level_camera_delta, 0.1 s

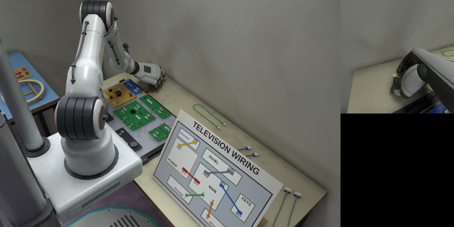R -99 968 1347, -1 86 51, 100 0 2, 8, tips 25 45 155, 25 88 157, 9 62 105, -14 57 94, -30 56 84. Base. Camera 967, 0 67 74, 100 0 0

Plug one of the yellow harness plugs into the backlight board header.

R499501500500500500495t500503500i501495500m500500500r500500500l501500500 B500500500
